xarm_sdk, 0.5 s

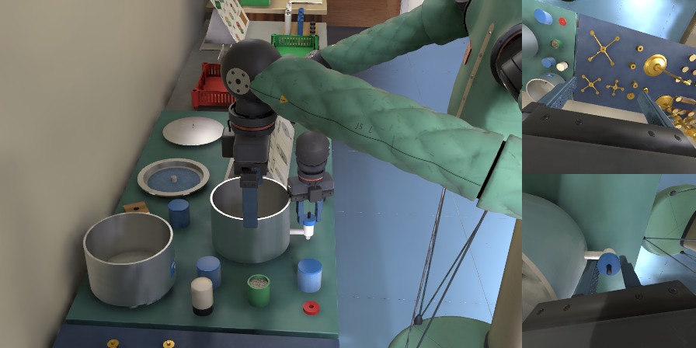R 514 49 70, 0 0 -100, -95 -32 0, 37. L 615 620 501, 0 0 -100, 0 100 0, 110. Base. Camera 551 1469 1058, 5 -85 -52, -100 -6 0
right.set_servo_cartesian([514.1, 49.1, 70.1, 179.8, -0.1, -71.3])
right.set_gripper_position(286)
left.set_servo_cartesian([615.4, 619.6, 501.2, -179.9, -0.1, -180.0])
left.set_gripper_position(850)
base.move(0.0, 0.0, 0.0)

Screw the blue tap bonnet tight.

right.set_servo_cartesian([513.8, 49.9, 70.8, 179.7, -0.2, -72.2])
right.set_gripper_position(363)
left.set_servo_cartesian([615.4, 619.5, 501.4, -180.0, -0.1, -180.0])
base.move(0.0, -0.1, 0.0)
